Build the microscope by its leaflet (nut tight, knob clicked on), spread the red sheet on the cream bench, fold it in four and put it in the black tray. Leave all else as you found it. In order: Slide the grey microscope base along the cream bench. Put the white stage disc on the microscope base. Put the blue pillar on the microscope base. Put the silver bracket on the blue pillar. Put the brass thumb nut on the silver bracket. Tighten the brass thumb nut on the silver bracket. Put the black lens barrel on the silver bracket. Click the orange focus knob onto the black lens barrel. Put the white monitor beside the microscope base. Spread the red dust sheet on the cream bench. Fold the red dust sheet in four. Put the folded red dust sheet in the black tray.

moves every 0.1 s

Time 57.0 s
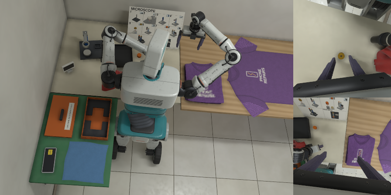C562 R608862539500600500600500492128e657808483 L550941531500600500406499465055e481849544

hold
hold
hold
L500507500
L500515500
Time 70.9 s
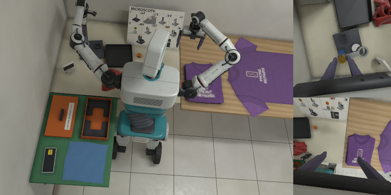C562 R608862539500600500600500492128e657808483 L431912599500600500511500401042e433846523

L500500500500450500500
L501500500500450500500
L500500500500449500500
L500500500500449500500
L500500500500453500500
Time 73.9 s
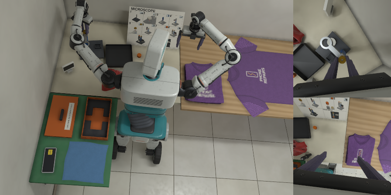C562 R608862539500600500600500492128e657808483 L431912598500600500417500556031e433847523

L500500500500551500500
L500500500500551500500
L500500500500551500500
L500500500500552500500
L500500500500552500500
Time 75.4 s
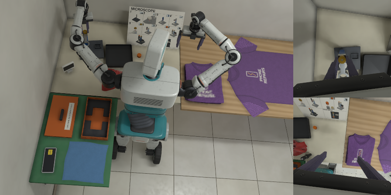C562 R608862539500600500600500492128e657808483 L431912599500600500597500524031e433849524

L500500499500498500511
L500500499500494500500
L500500500500484500500
L500500500500472500500
L500500500500460500500
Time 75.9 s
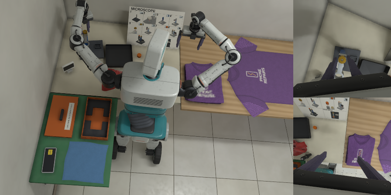C562 R608862539500600500600500492128e657808483 L431912599500600500585500553042e432849523

L500500500500452499500
L500500500500449500500e501496500
L500500500500449500500
L501499500500449500500
L500500500500449500500
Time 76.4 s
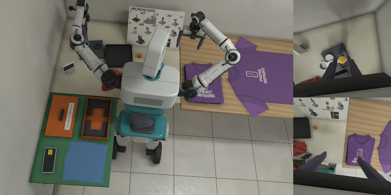C562 R608862539500600500600500492128e657808483 L432912598500600500505500600042e433848524

L500500500500449500500
L500500500500449500500
L500500500500449500500
L500500500500449500500
L500500500501449500500e499495499
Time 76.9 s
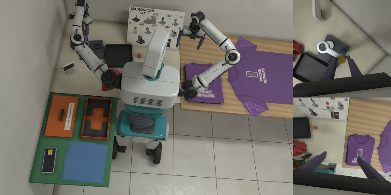C562 R608862539500600500600500492128e657808483 L432912599500600500421500561042e433848524

L500500500501449500500
L500500500500449500500
L500500500500449500500
L500500500500449500500
L500500500500449500500
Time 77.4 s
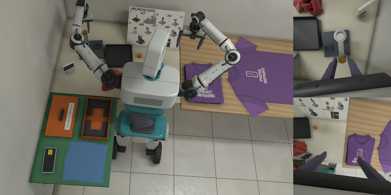C562 R608862539500600500600500492128e657808483 L431912599500600500405500470042e433846523

L500500500500449500500
L500500500500449500500
L500500500500448500500
L500500500500448500500
L500500500500449500500e501496500
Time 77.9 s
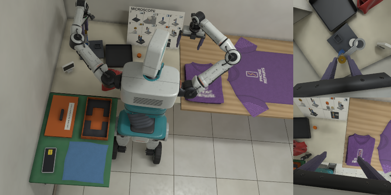C562 R608862539500600500600500492128e657808483 L432912599500600500471500404042e433846523

L500500500500449500500
L500500500500449500500
L500500500500449500500
L500500500500449500500
L500500500500449500500
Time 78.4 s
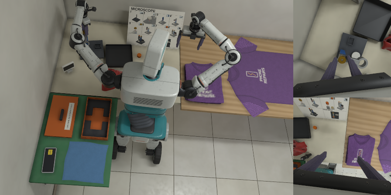C562 R608862539500600500600500492128e657808483 L432912599500600500562500422042e433845523

L500500500500449500500
L500500500500452500500
L500500500500470500500
hold
hold
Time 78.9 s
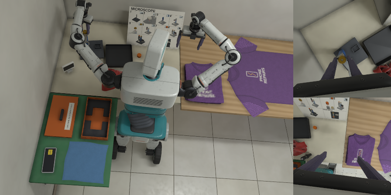C562 R608862539500600500600500492128e657808483 L432912599500600500594500466042e433845523

hold
L500500500500502500460
L500500500500505500460
L500500500500516500460
L500500500500528500500e501497501
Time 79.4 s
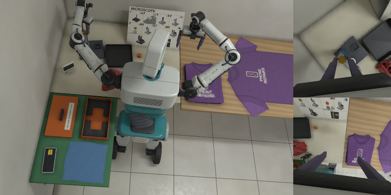C562 R608862539500600500600500492128e657808483 L432912599500600500587500450036e433845523

L500500500500540500500
L500499500500548500469
L500499500500550500500
L500499500500551500500
L500499500500552500500
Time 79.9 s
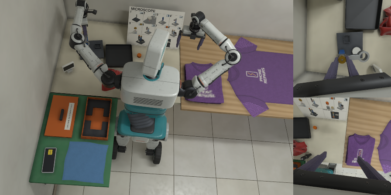C562 R608862539500600500600500492128e657808483 L431913599500600500515500401031e433845523

L500499500500551500500
L500499500500551500500
L500499500500551500500
L500499500500551500500
L500499500500552500500
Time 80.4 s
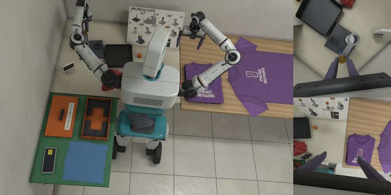C562 R608862539500600500600500492128e657808483 L432913599500600500427500431031e433847523

L500499500500552500500e501498500
L500499500500551500500
L500499500500551500500
L500499500500551500500
L500499500500551500500
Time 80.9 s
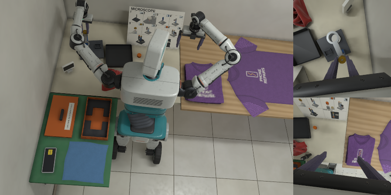C562 R608862539500600500600500492128e657808483 L432913599500600500402500521031e433847523

L500499500500551500500
L500499500500552500500
L500499500500552500500
L500499500500551500500
L500499500500551500500
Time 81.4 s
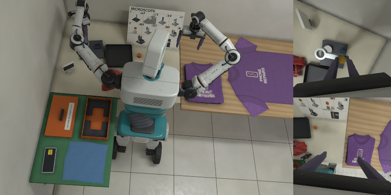C562 R608862539500600500600500492128e657808483 L432913599500600500462500592031e433848524

L500499500500551500500e500498499
L500499500500551500500
L500499500500552500500
L500499500500552500500
L500499500500551500500
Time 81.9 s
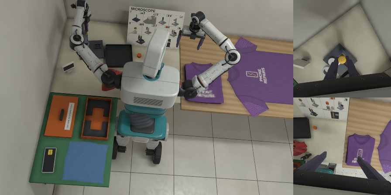C562 R608862539500600500600500492128e657808483 L432913599500600500555500584031e433848523

L500499500500551500500
L500499500500551500500
L500499500500548500500
L500499500500530500500
L500499500500511500500
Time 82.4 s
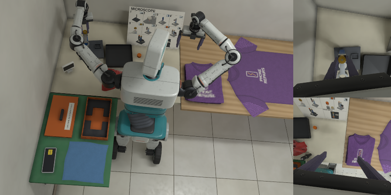C562 R608862539500600500600500492128e657808483 L432913598500600500597500524031e432849523

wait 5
L500498500
hold
hold
L500498500500498500511
L500498500500494500500
L500498500500484500500
